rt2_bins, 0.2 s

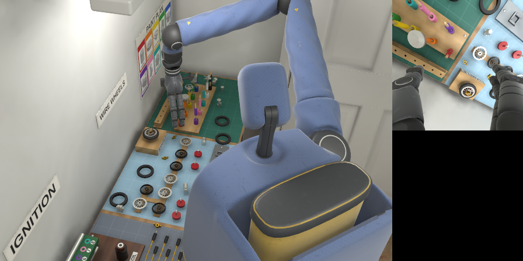R 732 -75 124, 0 0 -100, -97 25 0, 152, tips 0 -91 177, 15 90 178, -15 90 178. Base. Camera -551 519 1249, 66 -36 -66, -47 -88 1

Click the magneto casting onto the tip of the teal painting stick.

0 115 145 125 127 127 123 18 128 137 128 128 119 127 128 118 128 128 128 128
